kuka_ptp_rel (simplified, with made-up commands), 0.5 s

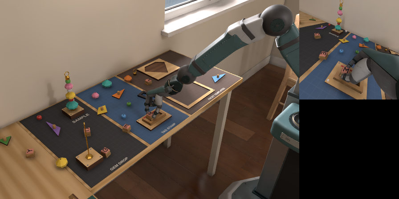R joints 60 31 107 2 37, 393 -509 41, 38 7 -92, 2 -100 -6, 11, tips 15 27 124, 15 60 126, 6 45 62. Torso joints 502. Base. Camera 1087 173 784, -58 -58 -57, -71 70 1

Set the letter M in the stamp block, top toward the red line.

PTP_REL {A1 -0.29, A2 0.89, A3 2.18, A4 -5.69, A5 0.33}
GRIP(0.0)
